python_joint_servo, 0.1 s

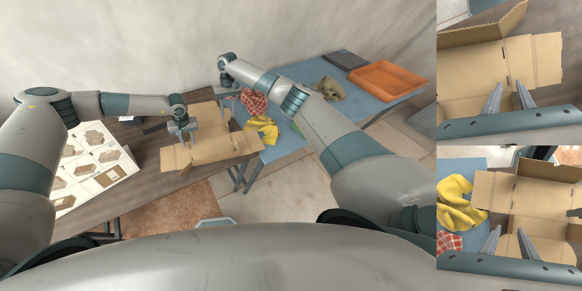R joints 71 14 -72 61 74 -102 36, 693 -115 99, -20 -4 -98, -15 99 -1, 46. L joints 80 27 -105 100 -103 72 -97, 574 108 34, 0 0 -100, -14 99 0, 38. Torso joints 766. Base. Head -6 57. Camera 127 -7 678, 54 -5 -84, -10 -100 0
right.servo_j([1.242, 0.248, -1.249, 1.062, 1.290, -1.784, 0.623])
right.gripper.move(0.046)
left.servo_j([1.395, 0.480, -1.832, 1.738, -1.793, 1.260, -1.685])
left.gripper.move(0.038)
torso.move(0.766)
base.move(0.000, 0.000, 0.000)
head.move(-0.098, 0.991)

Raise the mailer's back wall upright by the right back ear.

right.servo_j([1.240, 0.253, -1.248, 1.069, 1.291, -1.785, 0.624])
left.servo_j([1.396, 0.479, -1.831, 1.743, -1.793, 1.261, -1.681])
